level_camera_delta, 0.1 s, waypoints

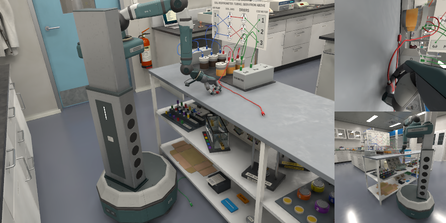R 246 635 1466, 43 69 -58, 80 0 59, 2, tips 18 34 105, 19 59 107, 6 44 67. Base. Camera 1437, -4 44 90, 100 8 0

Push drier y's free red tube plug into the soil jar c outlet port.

R500498500501501501498t500509496i501489495m500500500 B500500500
